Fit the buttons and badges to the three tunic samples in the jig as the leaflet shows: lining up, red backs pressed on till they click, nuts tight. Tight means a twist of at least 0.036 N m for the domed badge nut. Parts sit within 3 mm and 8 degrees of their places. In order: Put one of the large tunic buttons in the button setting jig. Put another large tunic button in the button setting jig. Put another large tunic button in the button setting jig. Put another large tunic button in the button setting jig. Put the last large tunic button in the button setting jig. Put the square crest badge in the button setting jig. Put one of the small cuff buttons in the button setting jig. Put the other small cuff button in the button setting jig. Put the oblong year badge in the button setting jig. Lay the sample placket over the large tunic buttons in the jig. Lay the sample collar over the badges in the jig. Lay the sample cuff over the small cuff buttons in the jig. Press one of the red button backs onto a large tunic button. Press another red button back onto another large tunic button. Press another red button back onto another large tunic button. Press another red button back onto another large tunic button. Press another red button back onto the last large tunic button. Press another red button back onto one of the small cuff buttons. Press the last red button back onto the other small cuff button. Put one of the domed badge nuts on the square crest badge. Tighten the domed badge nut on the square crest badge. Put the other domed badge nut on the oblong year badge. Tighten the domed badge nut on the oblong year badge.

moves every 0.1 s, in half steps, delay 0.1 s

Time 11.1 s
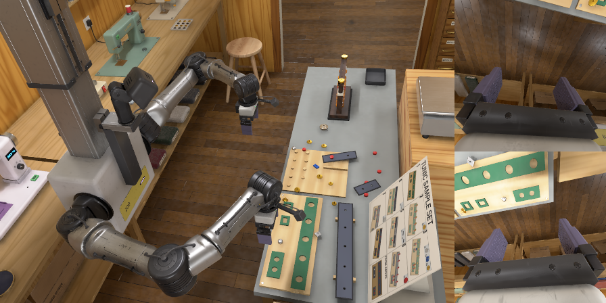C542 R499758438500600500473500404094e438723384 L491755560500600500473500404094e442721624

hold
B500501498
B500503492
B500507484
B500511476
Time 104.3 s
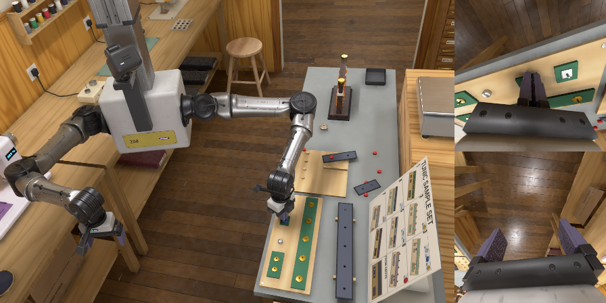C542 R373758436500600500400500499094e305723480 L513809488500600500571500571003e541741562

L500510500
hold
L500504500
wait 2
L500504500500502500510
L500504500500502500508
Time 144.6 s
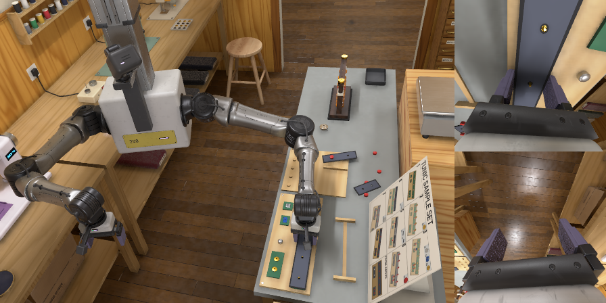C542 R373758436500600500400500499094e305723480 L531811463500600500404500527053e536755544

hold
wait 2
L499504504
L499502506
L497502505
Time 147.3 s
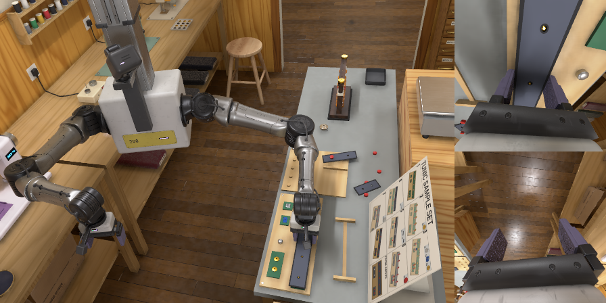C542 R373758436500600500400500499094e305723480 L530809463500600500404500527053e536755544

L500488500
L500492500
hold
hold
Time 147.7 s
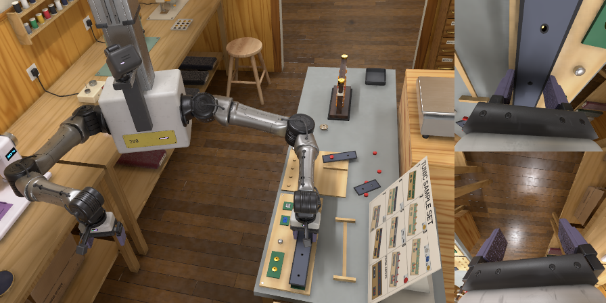C542 R373758436500600500400500499094e305723480 L531807463500600500404500527053e536754544

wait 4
L500500498
L500502498
L500506500
L500512500
L500514500
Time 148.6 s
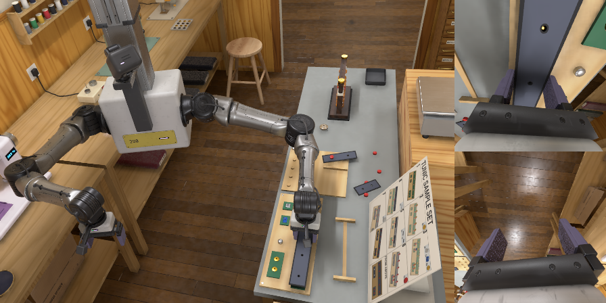C542 R373758436500600500400500499094e305723480 L531808463500600500404500527053e536754544

L500514500
L500512500
L500508500
L500506500
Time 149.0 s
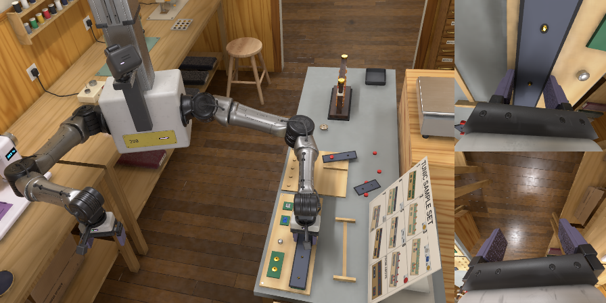C542 R373758436500600500400500499094e305723480 L530811463500600500404500527053e536755544

hold
hold
L502504500
L501502502
hold
hold
hold
L502504500
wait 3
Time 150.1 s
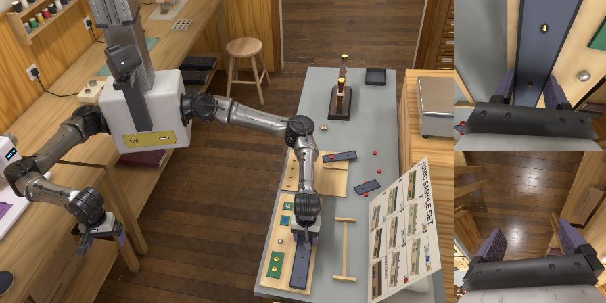C542 R373758436500600500400500499094e305723480 L531811463500600500404500527053e536755544

L498504501
L495502503
L496502501
L497502497
L499502496
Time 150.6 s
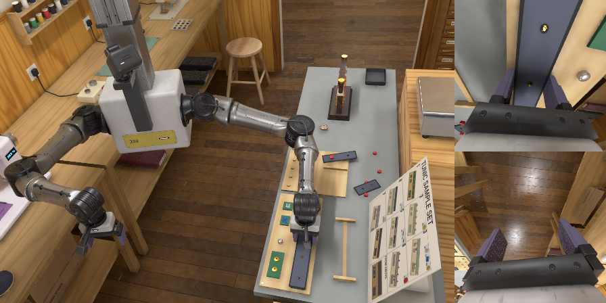C542 R373758436500600500400500499094e305723480 L530811463500600500404500526053e536755544

L501502496
L502502499
L504502499
L504502501
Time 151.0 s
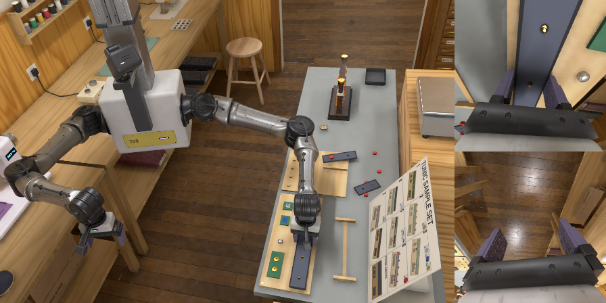C542 R373758436500600500400500499094e305723480 L531811463500600500404500527053e536755544

L501502504
L499502506
L497502505
hold
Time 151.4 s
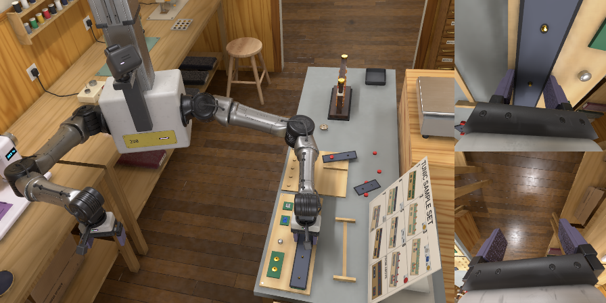C542 R373758436500600500400500499094e305723480 L531811463500600500404500527053e536755544

L496502501
L496502499
L499504498
L500504498
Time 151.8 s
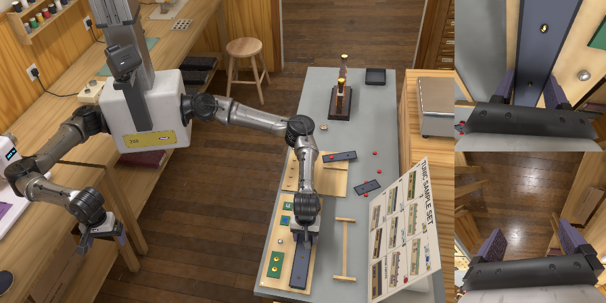C542 R373758436500600500400500499094e305723480 L530811463500600500404500527053e536755544

hold
L500504498
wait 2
L500500498
L500496498
L500488500
L500482500
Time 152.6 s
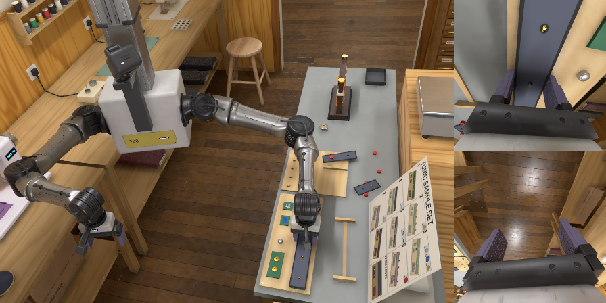C542 R373758436500600500400500499094e305723480 L531810463500600500404500527053e536755544

L500484500
L500488500
L500492500
hold
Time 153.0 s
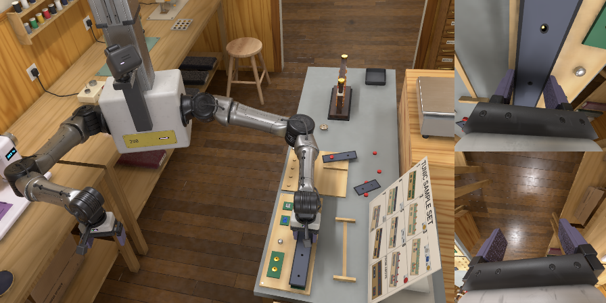C542 R373758436500600500400500499094e305723480 L531807463500600500404500527053e536754544

hold
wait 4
L500488498
L502474499
L514470495
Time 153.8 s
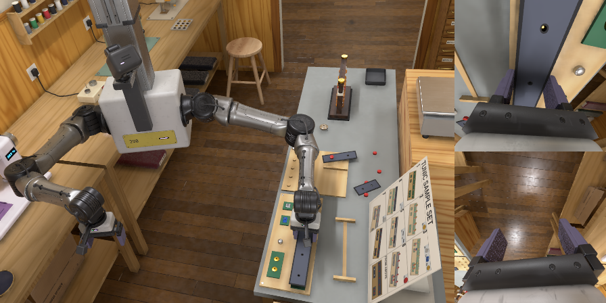C542 R373758436500600500400500499094e305723480 L531806463500600500404500527053e536754544

L529474491500498500500
L556484481500496500500
L578494474500496500500e491498471
L592500469500496500500
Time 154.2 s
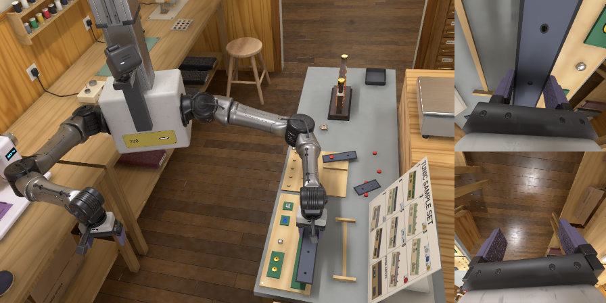C542 R373758436500600500400500499094e305723480 L537801461500600500403500525053e536753542

L597500466499496498500
L585508472499496498500
L567516477
L543524486500498498500
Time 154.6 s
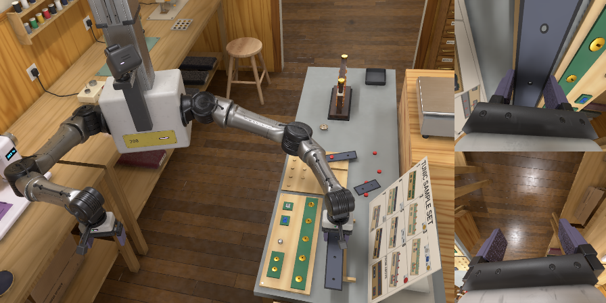C542 R373758436500600500400500499094e305723480 L557801454499600500403499522053e531754532

L520530493
L507534498
L501532502
L500524500
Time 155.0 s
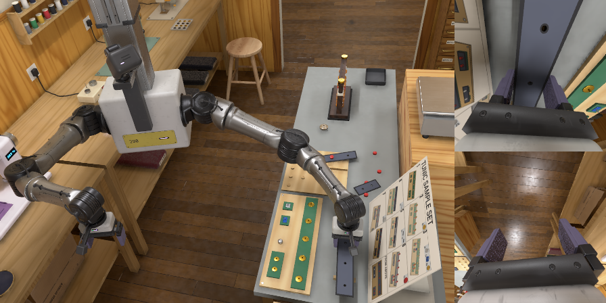C542 R373758436500600500400500499094e305723480 L563808452500600500402500522053e528756526

L500516500
L500510500
L500504500
hold
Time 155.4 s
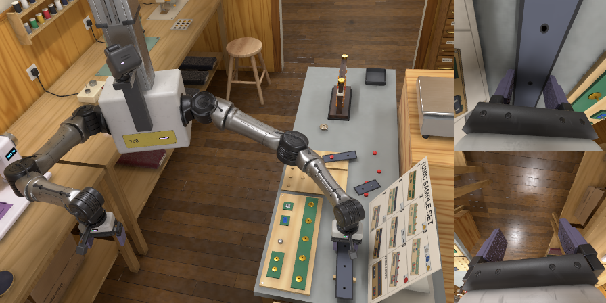C542 R373758436500600500400500499094e305723480 L563812452500600500402500522053e527758525

hold
L500502500500500500510
L500502500500500500505
hold
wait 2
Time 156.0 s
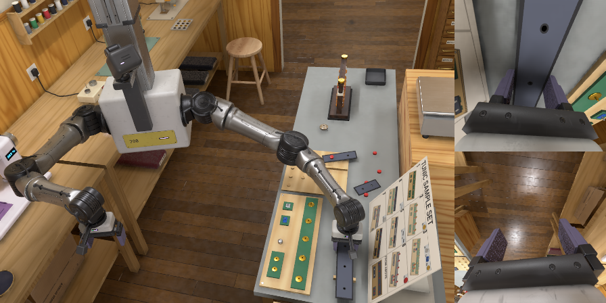C542 R373758436500600500400500499094e305723480 L563812452500600500402500522057e527758525

L500500500
L500492500
L500480500
L500470500
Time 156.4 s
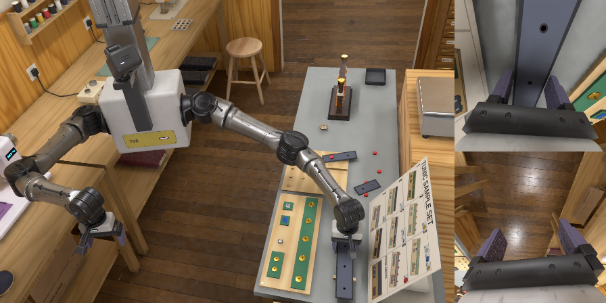C542 R373758436500600500400500499094e305723480 L563811452500600500402500522058e527758525

L500468500500500500503
L502476500
L502488500
hold
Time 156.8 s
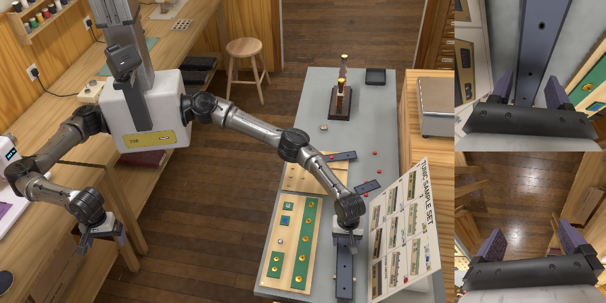C542 R373758436500600500400500499094e305723480 L563805452500600500402500522059e528756526

hold
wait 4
L498504500
L498508500
L500516500
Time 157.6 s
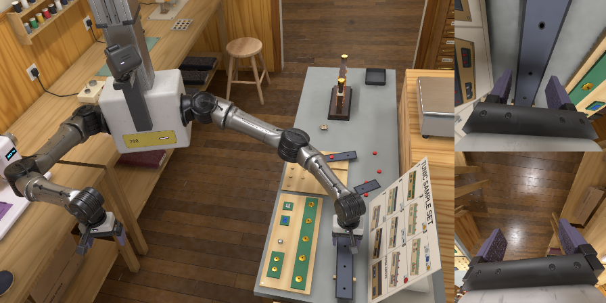C542 R373758436500600500400500499094e305723480 L563805452500600500402500522061e528755526

L500524500
L500524500
L500522500
L500514500
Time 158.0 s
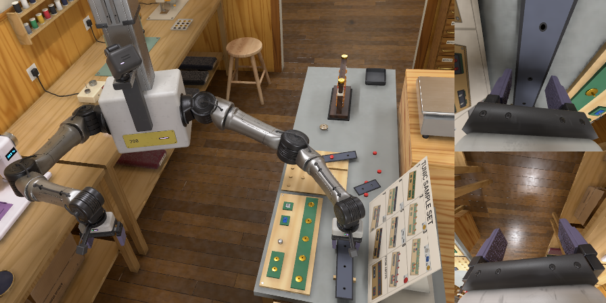C542 R373758436500600500400500499094e305723480 L563810452500600500402500522061e528757526

L500508500500500500487
L500502500
hold
hold
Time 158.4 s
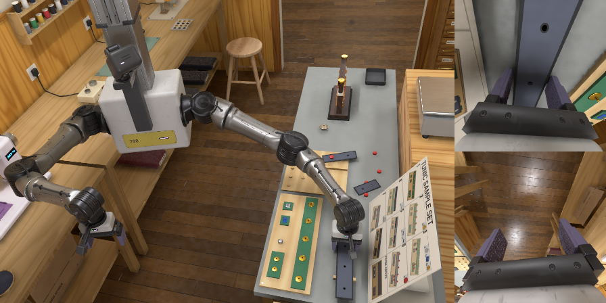C542 R373758436500600500400500499094e305723480 L563812452500600500402500522061e527758526

hold
hold
L500498500500500500494
L500486500
L500472500
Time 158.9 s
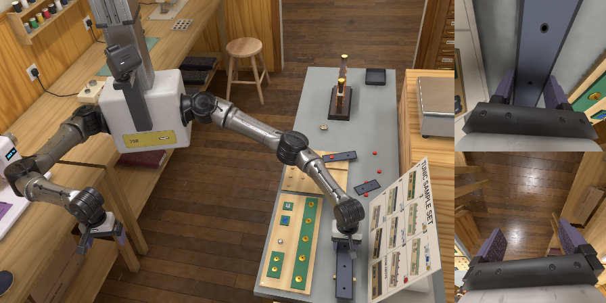C542 R373758436500600500400500499094e305723480 L563811453500600500402500522053e527758526

L498454501
L489448503
L467462510
L439486520500502500500e526490552
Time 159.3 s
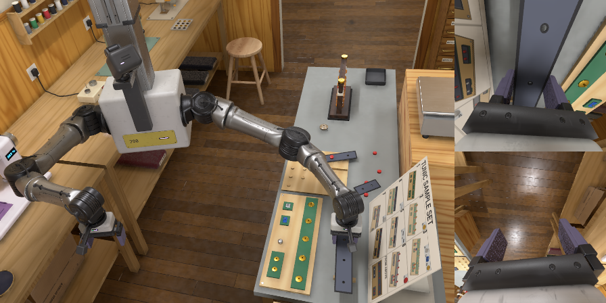C542 R373758436500600500400500499094e305723480 L561802453500600500402500521053e529755528

L414498530500504500500e529490559
L399502535501506502500e524490553
L399504533501506502500
L413506528
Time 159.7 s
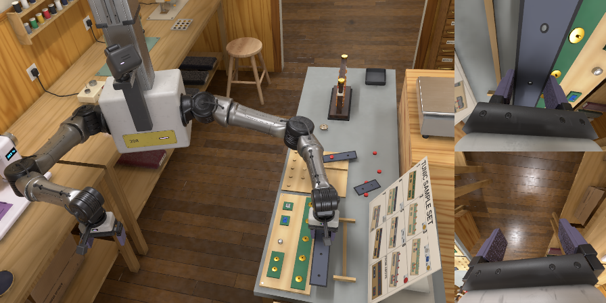C542 R373758436500600500400500499094e305723480 L542801459501600500403501525053e535753539

L439510520500502502500
L467514510
L487518503
L496518501
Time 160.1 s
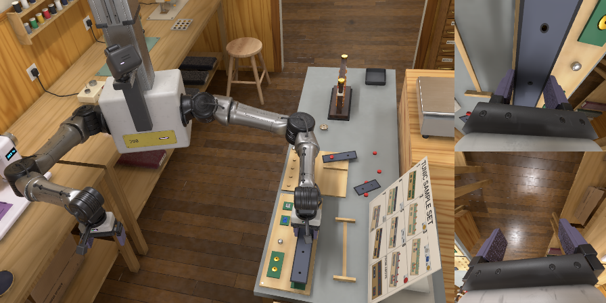C542 R373758436500600500400500499094e305723480 L531803463500600500403500526053e537752544

L500514500
L500510500
L500506500
hold
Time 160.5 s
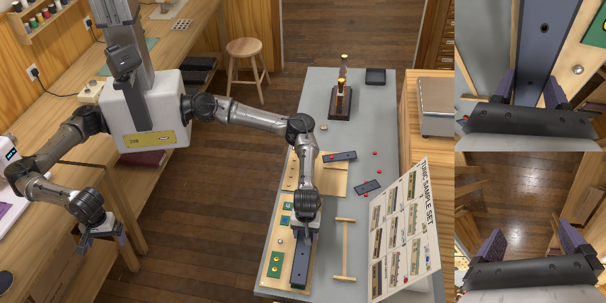C542 R373758436500600500400500499094e305723480 L531806463500600500403500526053e537753544

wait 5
L500502500500502500500
L500504500
L500508500
L500514500
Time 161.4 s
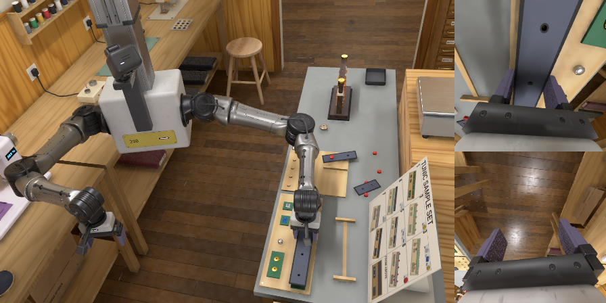C542 R373758436500600500400500499094e305723480 L531807463500600500404500527053e536753544

L500516500
L500516500
L500514500
L500510500
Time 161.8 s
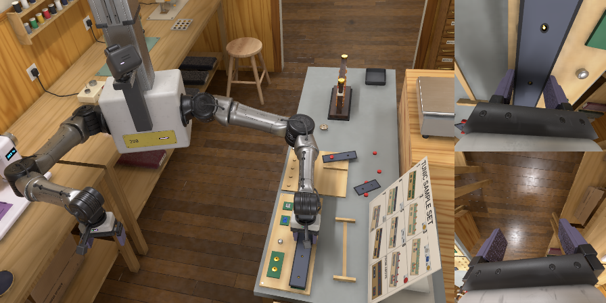C542 R373758436500600500400500499094e305723480 L531810463500600500404500527053e536754544

L500506500
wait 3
L501502502
hold
hold
L500504500
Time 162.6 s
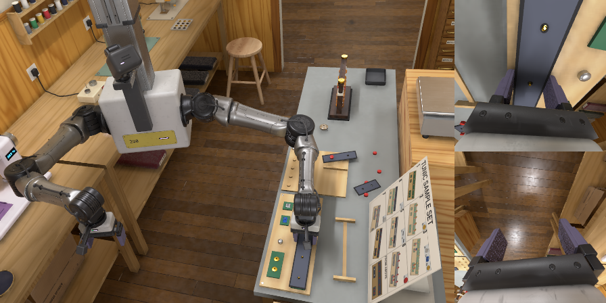C542 R373758436500600500400500499094e305723480 L531811463500600500404500527053e536755544

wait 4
L500504502
L499502504
L498502501
L496502499
L497502497
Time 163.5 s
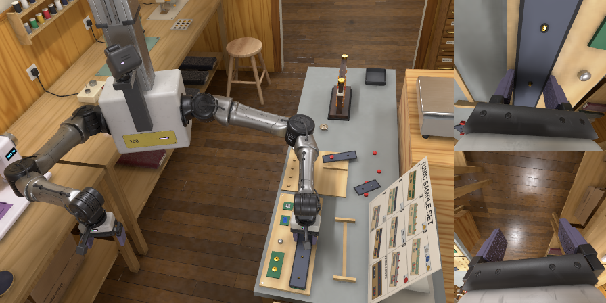C542 R373758436500600500400500499094e305723480 L531811463500600500404500527053e536755544

L499502496
L501502496
L503502497
L504502501
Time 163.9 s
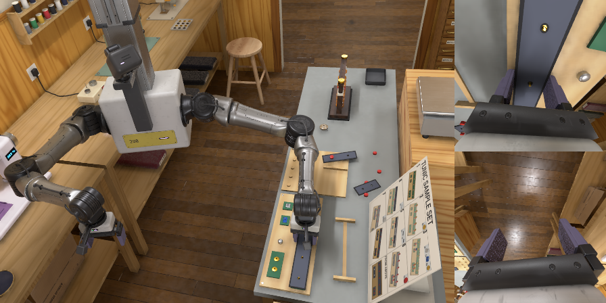C542 R373758436500600500400500499094e305723480 L531811463500600500404500527053e536755544

hold
L501502504
L501502506
L499502506
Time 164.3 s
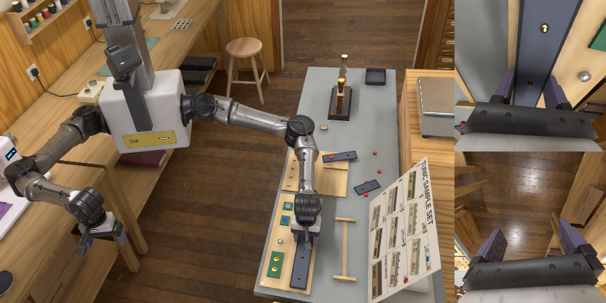C542 R373758436500600500400500499094e305723480 L531811463500600500404500527053e536755544

L497502503
L496504499
hold
L499504498
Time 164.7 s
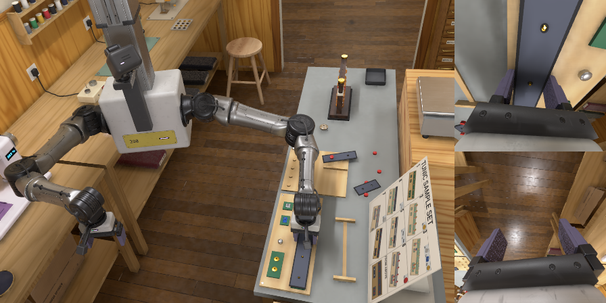C542 R373758436500600500400500499094e305723480 L531811463500600500404500527053e536755544

L499506498
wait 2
L499500498
L499496498
L498490500
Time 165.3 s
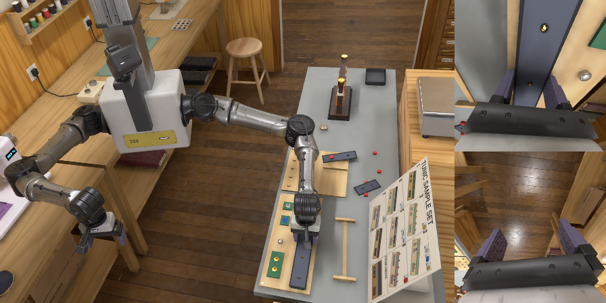C542 R373758436500600500400500499094e305723480 L531811463500600500404500527053e536755544

L500484500
L502484500
L500486500
L500492500
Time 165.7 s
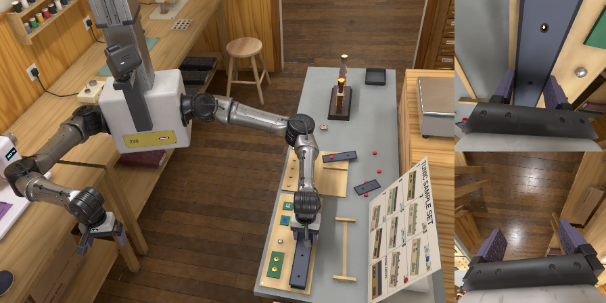C542 R373758436500600500400500499094e305723480 L531808463500600500404500527053e536754544

hold
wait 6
L498502500
L498506500
L500510500
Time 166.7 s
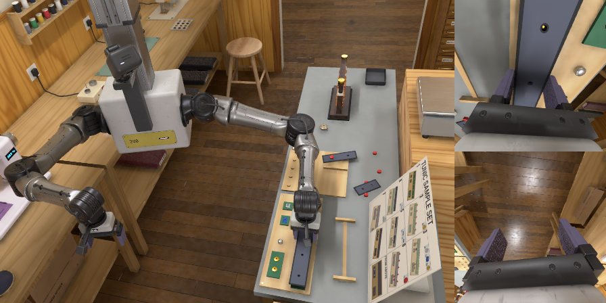C542 R373758436500600500400500499094e305723480 L531807463500600500404500527053e536754544

L500514500
L500514500
L500512500
L500508500
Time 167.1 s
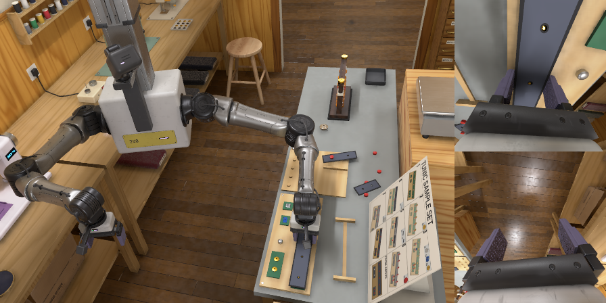C542 R373758436500600500400500499094e305723480 L530810463500600500404500527053e536755544

L500504500
L500504500
hold
hold
L502502500
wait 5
L501504502
hold
hold
hold
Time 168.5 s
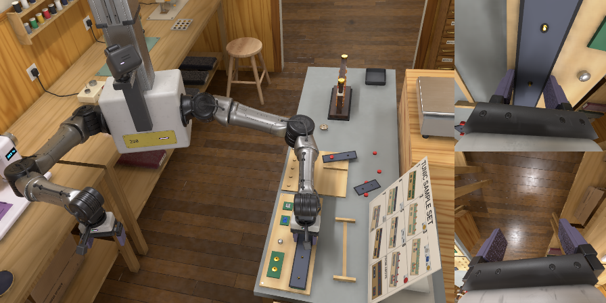C542 R373758436500600500400500499094e305723480 L531811463500600500404500527053e536755544

L501502502
L501502504
L499502504
L498502501
L496502499
L495502497
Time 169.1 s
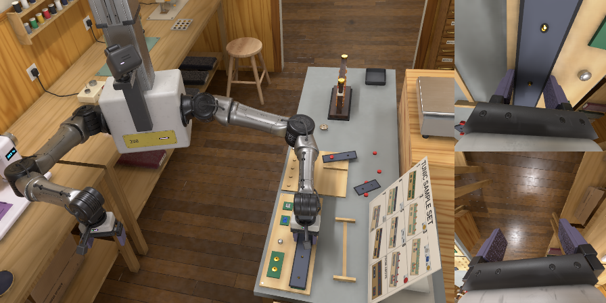C542 R373758436500600500400500499094e305723480 L531811463500600500404500527053e536755544

L497502495
L499502496
L501502496
L504502499
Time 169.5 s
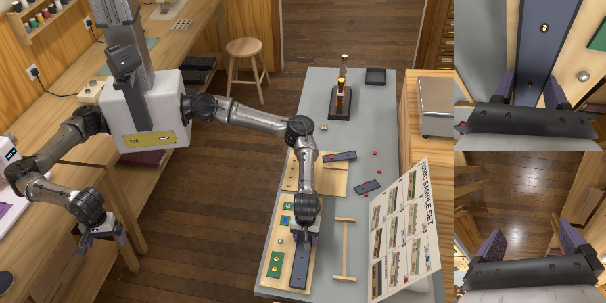C542 R373758436500600500400500499094e305723480 L530811463500600500404500527053e536755544

L504502501
L503502503
L501502504
L501502506
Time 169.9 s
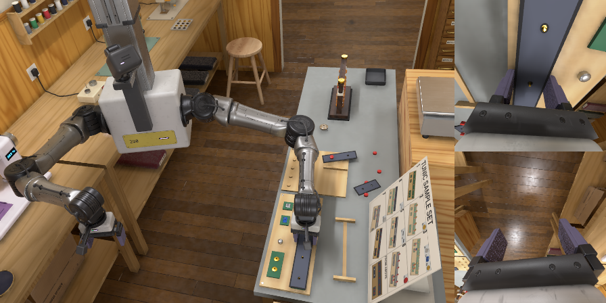C542 R373758436500600500400500499094e305723480 L531811463500600500404500527053e536755544

L499502504
L498504500
hold
hold
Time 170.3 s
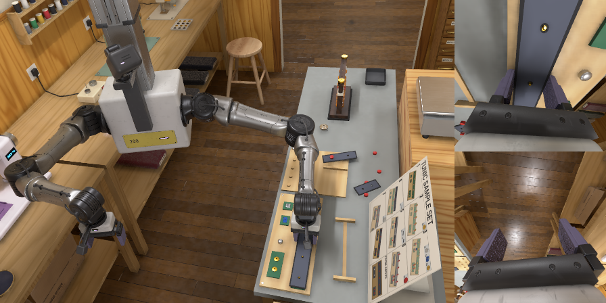C542 R373758436500600500400500499094e305723480 L531811463500600500404500527053e536755544

hold
L499500498
L499494498
L498488500
L500484500
L500484500
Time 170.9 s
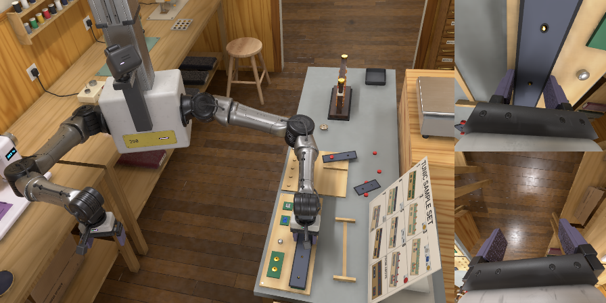C542 R373758436500600500400500499094e305723480 L530810463500600500404500527053e536755544

L500486498
hold
L500496500
hold
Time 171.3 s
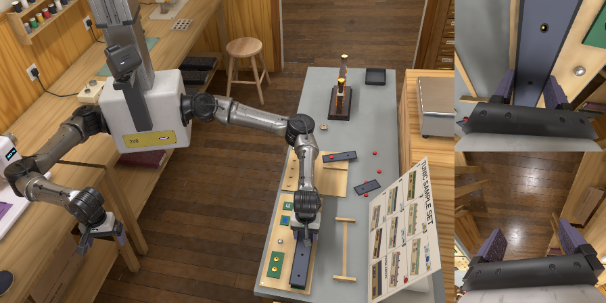C542 R373758436500600500400500499094e305723480 L531807463500600500404500527053e536754544

hold
hold
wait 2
L498502500500498500500
L498504500
